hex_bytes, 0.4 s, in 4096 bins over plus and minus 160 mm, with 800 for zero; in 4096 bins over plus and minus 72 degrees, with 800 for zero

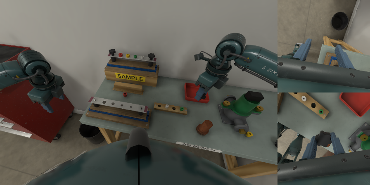R 262 372 313, 1 100 -1, 80 0 60, 35. L -354 404 292, -24 97 2, 18 2 98, 62. Base. Head 0 49. Camera 557, 0 75 66, 100 0 0

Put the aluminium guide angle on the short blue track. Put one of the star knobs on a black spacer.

800800800800800800FF68008008008008008006F47C3AD88C4800800
